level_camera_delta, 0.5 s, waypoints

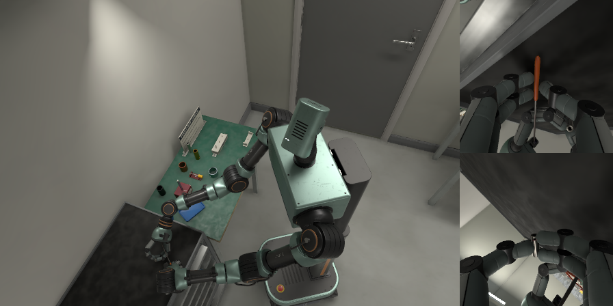R -487 1326 394, -34 48 -81, 70 71 13, 2, tips 0 -11 130, 12 8 131, -12 9 131. L -412 1347 365, -20 88 44, -90 0 -43, 6, tips 0 12 145, 12 -11 147, -12 -11 147. Base. Camera 1533, -10 81 57, 99 12 0

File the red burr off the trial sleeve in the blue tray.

R500500500500500500498t500507496i500493496m500496498 L501499500500500500506t500503500i500498500m500497500 B500500500
